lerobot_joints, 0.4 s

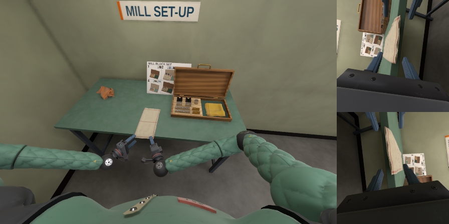R joints 49 22 -112 116 -44 -81 10, 517 146 867, 89 42 -17, 16 8 98, 55. L joints 53 70 -117 124 -76 -50 41, 523 271 868, 84 -51 -17, -15 9 -98, 55. Torso joints 828. Base. Head 3 47. Camera 140 9 1586, 68 3 -74, 5 -100 0
{"right_j1.pos": 49.3, "right_j2.pos": 21.8, "right_j3.pos": -112.3, "right_j4.pos": 116.1, "right_j5.pos": -43.5, "right_j6.pos": -80.9, "right_j7.pos": 9.7, "right_grip.pos": 50, "left_j1.pos": 53.0, "left_j2.pos": 69.8, "left_j3.pos": -116.6, "left_j4.pos": 123.6, "left_j5.pos": -75.9, "left_j6.pos": -49.5, "left_j7.pos": 40.8, "left_grip.pos": 50, "t1.pos": 827.8, "forward.pos": 0.0, "left.pos": 0.0, "turn_left.pos": 0.0, "pan.pos": 3.1, "tilt.pos": 47.0}

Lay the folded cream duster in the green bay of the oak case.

{"right_j1.pos": 49.8, "right_j2.pos": 21.5, "right_j3.pos": -112.1, "right_j4.pos": 115.2, "right_j5.pos": -42.8, "right_j6.pos": -80.2, "right_j7.pos": 10.1, "right_grip.pos": 50, "left_j1.pos": 53.1, "left_j2.pos": 68.8, "left_j3.pos": -116.0, "left_j4.pos": 122.9, "left_j5.pos": -75.1, "left_j6.pos": -49.4, "left_j7.pos": 40.5, "left_grip.pos": 50, "t1.pos": 827.7, "forward.pos": 0.0, "left.pos": 0.1, "turn_left.pos": 0.0, "pan.pos": 3.2, "tilt.pos": 46.9}
